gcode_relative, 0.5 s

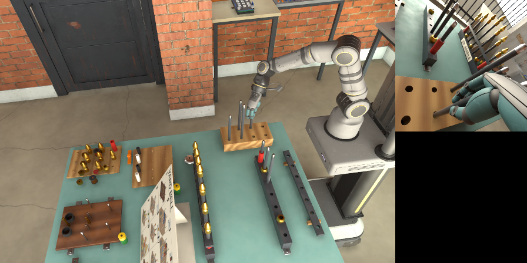R 450 -88 126, 0 0 -100, 70 71 0, 4, tips 13 32 104, 20 48 105, 5 48 105. Base. Camera 758 850 1070, -4 -68 -73, -99 12 -5

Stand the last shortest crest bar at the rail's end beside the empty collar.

G91 G1 X-7.0 Y31.5 Z76.0 A0.4 B-0.1 C0.6 S0.0
